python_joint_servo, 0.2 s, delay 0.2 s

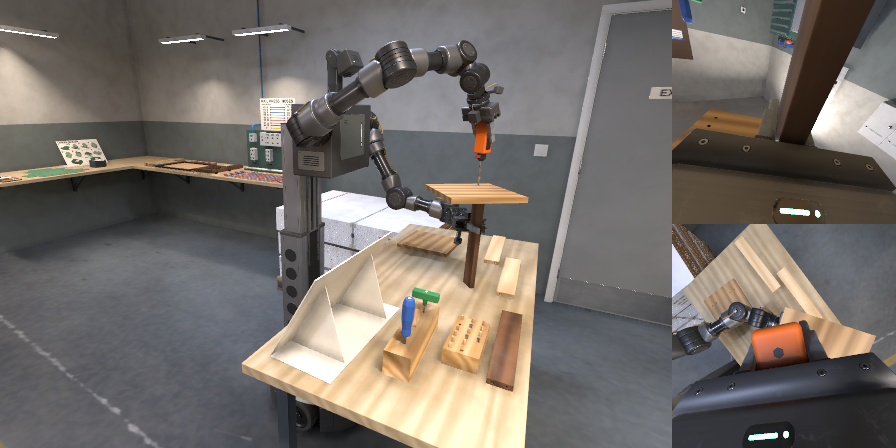R joints 121 7 -103 70 -63 30 100, 627 4 539, 20 40 -90, 90 -44 1, 42. L joints 28 -7 -4 63 -49 -1 -1, 659 -53 230, 56 -83 4, 83 56 -1, 17. Torso joints 877. Base. Camera 792 -1372 636, -45 84 -30, 88 47 1
right.servo_j([2.114, 0.130, -1.797, 1.220, -1.098, 0.531, 1.746])
right.gripper.move(0.042)
left.servo_j([0.481, -0.115, -0.074, 1.096, -0.863, -0.021, -0.020])
left.gripper.move(0.017)
torso.move(0.877)
base.move(0.000, 0.000, 0.000)

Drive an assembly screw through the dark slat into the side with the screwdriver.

right.servo_j([2.092, 0.119, -1.804, 1.217, -1.103, 0.507, 1.779])
right.gripper.move(0.032)
left.servo_j([0.465, -0.130, -0.063, 1.113, -0.834, -0.032, -0.017])
left.gripper.move(0.000)
